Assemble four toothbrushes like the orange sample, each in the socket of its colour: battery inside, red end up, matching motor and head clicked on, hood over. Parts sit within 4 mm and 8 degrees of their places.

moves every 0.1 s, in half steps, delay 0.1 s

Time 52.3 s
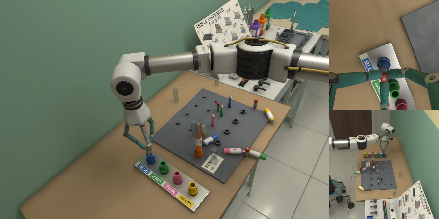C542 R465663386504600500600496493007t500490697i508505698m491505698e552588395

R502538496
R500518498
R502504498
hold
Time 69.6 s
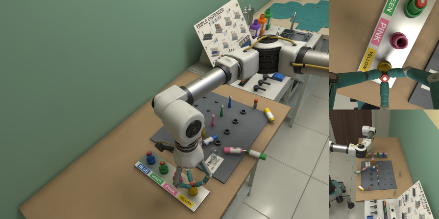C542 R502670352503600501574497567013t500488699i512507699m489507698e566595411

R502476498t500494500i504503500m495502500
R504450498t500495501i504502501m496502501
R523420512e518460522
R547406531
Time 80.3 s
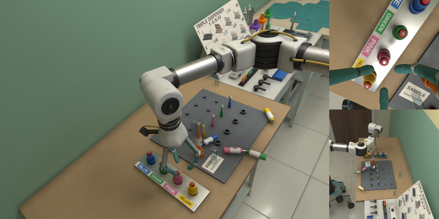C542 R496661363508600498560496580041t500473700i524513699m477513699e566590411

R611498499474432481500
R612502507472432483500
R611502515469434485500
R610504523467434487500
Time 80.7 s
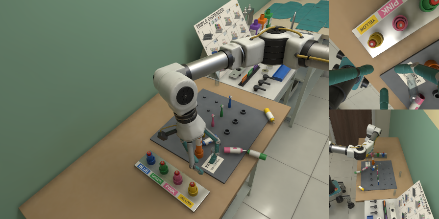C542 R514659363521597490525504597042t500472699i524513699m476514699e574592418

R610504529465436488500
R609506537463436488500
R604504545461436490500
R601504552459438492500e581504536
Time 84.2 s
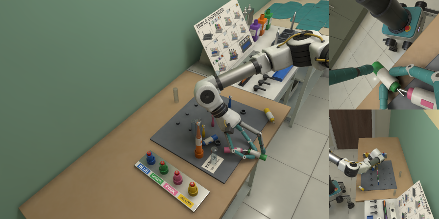C542 R562682386558574466436567537028t500472699i515507697m484507697e605605431

Ri492499497m508499497
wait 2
R502476496502500502500
R500454496506500505500
R495420489517502512500
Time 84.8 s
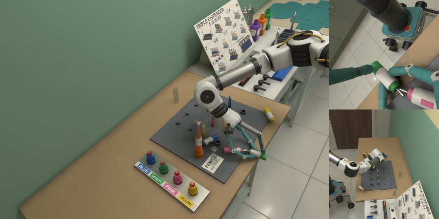C542 R562681386558574466436567537028t500472699i515506696m485507696e605605431

R486402480532506521500
R458398460545510531500e489446507
R430412441554514538500
R401436426556514542500
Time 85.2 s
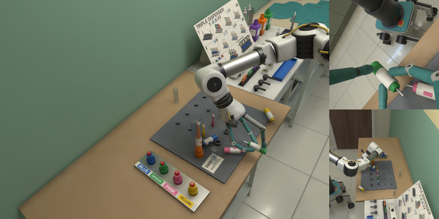C542 R559668385549584477431554548028t500472699i515506696m485507696e607598433

R383462422556516544500
R375478427556516546500
R368486436553518550500e385468446
R365488448553518552500e386454438
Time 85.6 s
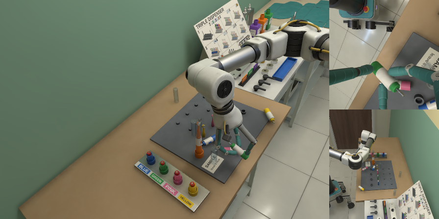C542 R540661375526597503427518566028t500472699i515506696m485507696e590594427

R363488460551518553500e392454433
R362490472551516555500
R361492482549516555500
R364494492547514557500
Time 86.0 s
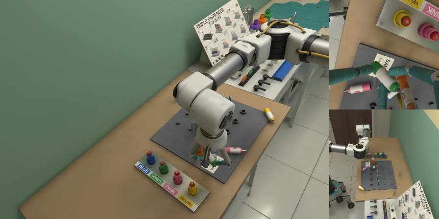C542 R515660369499595531435476572028t500472699i515506696m485507696e571587416

R371494499543512555500
R385496504537510550500
R403496508532508543500e453490445
R425498508525506535500e464480456
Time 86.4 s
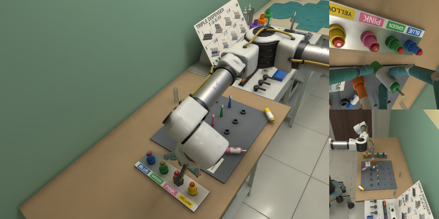C542 R492658370476581554453441566028t500472699i515506696m485507696e559585404

R443498508519504528500e473482465
R465498505
hold
hold
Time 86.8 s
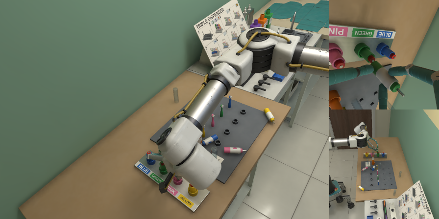C542 R480657372465568564467427559028t500472699i515506696m485507696e553582397

R502498498502500502500
hold
hold
hold
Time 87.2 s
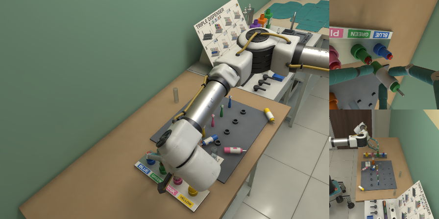C542 R479657373464567565468426559028t500472699i515506696m485506696e553582397

R500508500494500497500
R500518504490500495500
R500526504
R502526502
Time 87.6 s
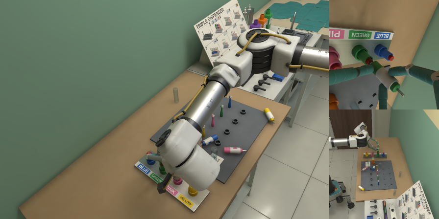C542 R479659373464569563467427560028t500472699i515506696m485506696e553583397

hold
R500508498
hold
R502500498
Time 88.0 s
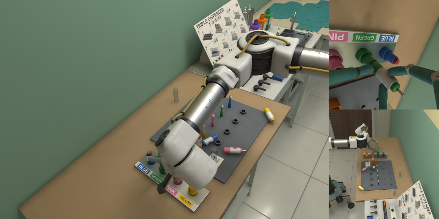C542 R479662373465570562466429562028t500472699i515506696m485507696e554585398

hold
hold
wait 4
R502498498498502502500i496500499m504499499
Ri500500501m500500501
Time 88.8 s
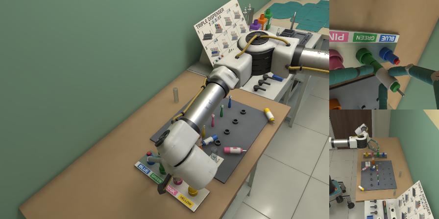C542 R479663373465570562466429562028t500472699i515506696m485507696e554585398

Rt500499500i501500500m499501500
Rt500498500i501501500m499501500
R500494500494500495500t500497500i502501499m498501499
R500492502487498491500t500499500
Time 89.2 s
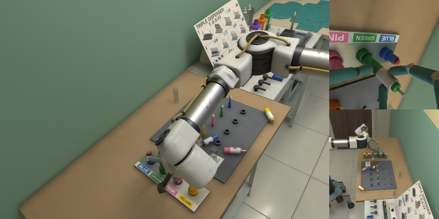C542 R479663373465571562467429563031t500471699i517507697m483507697e554585398

R497486506472498483500t500501500i502501500m498501500
R497482510460498476500i505504502m495504502
R495480512451500471500i506505503m495505503
R493480513445500470500i505505502m495505502
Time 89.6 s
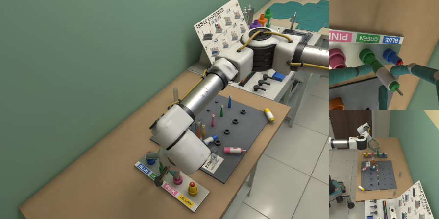C542 R479662374471580552461441571035t500471699i520509697m480509697e557584402

R491480513443500470500i503503501
R491482513445500472500
R491484513450500475500
R493488509458498478500
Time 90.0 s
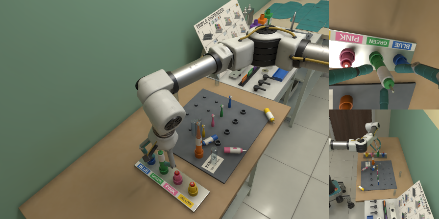C542 R479660374487596524454473584044t500471699i525514699m475514699e562585407

R495490508466498482500
R498492504475500487500
R500494500485500492500
hold
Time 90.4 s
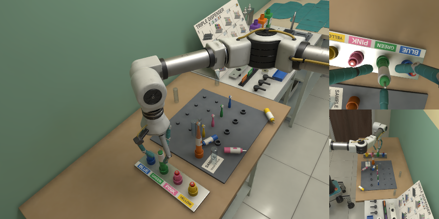C542 R478659375498600502452497587044t500471699i525514699m475514699e562588407

hold
hold
hold
R502498500502502500500t500505500i496498500m504498500
R502498500502504500500t500511500i491495500m509495500
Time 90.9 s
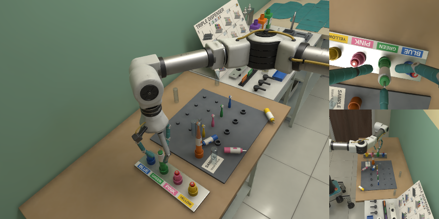C542 R478659375500600499452501587044t500471699i525514699m475514699e562588407

R502498500502504500500t500512500i490495500m509495500
Rt500506500i491495500m509495500
Rt500510497i488493496m512493496
Rt500502500i499500500m500500501
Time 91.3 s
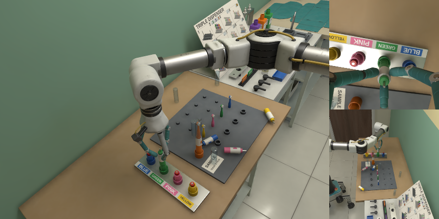C542 R478659375500600500453500588020t500483699i514508699m486508699e562588407

Rt500511496i487493495m512493495
Rt500525490i469482485m531482485
R502506498t500537482i455473472m546473472
R502516498t500534484i457474474m544474474
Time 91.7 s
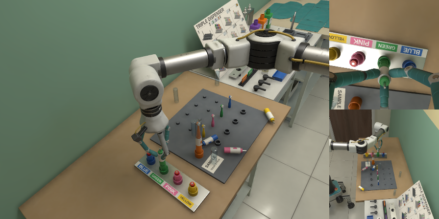C542 R478659375500600500453500588016t500487698i512508698m488508698e562588407

R502522498t500532485i458474475m542474475
R502524498i458473475
R502526498t500533485i457472474m544473474
R502522500t500536483i455472472m545473472
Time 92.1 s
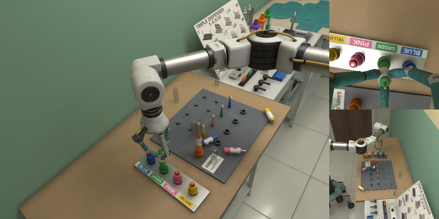C542 R478660375499600500453500588015t500487697i512508698m488508698e562589407

R502516500t500537482i453472471m546472471
R502508500
R502502500t500538482i453471470m547471470
R502498500
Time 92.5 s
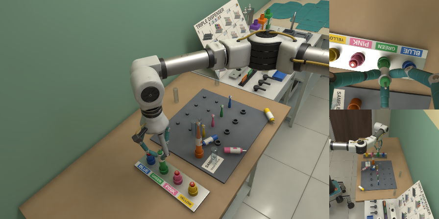C542 R478660375499600500453500588015t500488697i512509698m488508698e562589407

Ri452470469
hold
hold
R504508498t500537482i453471470
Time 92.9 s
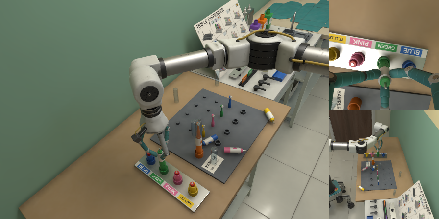C542 R478660375500600500453500588015t500488697i512509698m488508698e562589407

R504518498
R504526498
R502532498
hold
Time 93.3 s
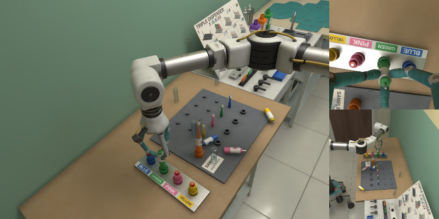C542 R478660375499600500453500588015t500488697i512509698m488508698e562589407

R502528500
R502520500
R504510500
R504502500
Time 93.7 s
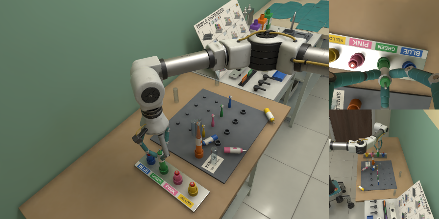C542 R478660375499600500453499588015t500488697i512509698m488508698e561589407

R504496500
R504496500
hold
Rt500538482i452470469
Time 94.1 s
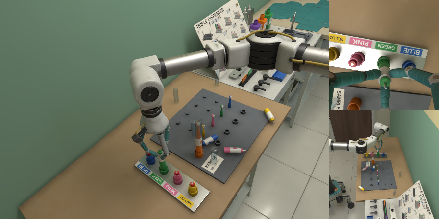C542 R478660375500600500453500588015t500488697i512509698m488508698e562589407

hold
R502498496
hold
R502498496500502500500t500520492i474484488m526484488
R502498496500504500500t500500499i500500501m500500501
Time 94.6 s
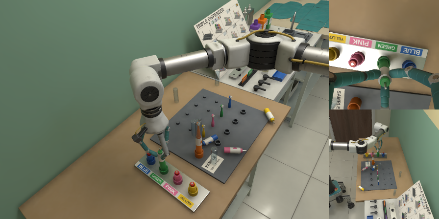C542 R478660375500600500453500588015t500488697i512509698m488508698e562589407

Rt500499500i501500500m499500500
Rt500499500i501501500m499501500
Rt500499500i501501499m499501499
Rt500498500i501501500m499501500
Rt500490501i508504500m492504500
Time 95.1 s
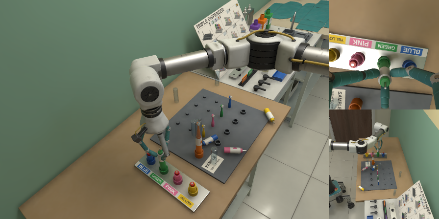C542 R478660375500600500455500589021t500485697i514510699m486510698e562589407

Rt500489502i509504501m492503501
Rt500492502m493503501
Rm497501501
R502482498i501500500
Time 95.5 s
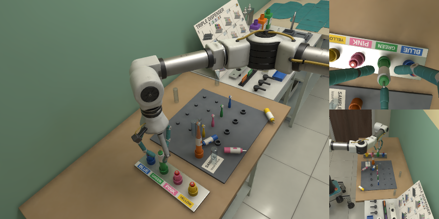C542 R478660375500600500455500589040t500474699i523514699m478513699e562589407

R502456498m499500500
R511428493502502504500t500499500
R526408483501502510500
R560418466500504516500
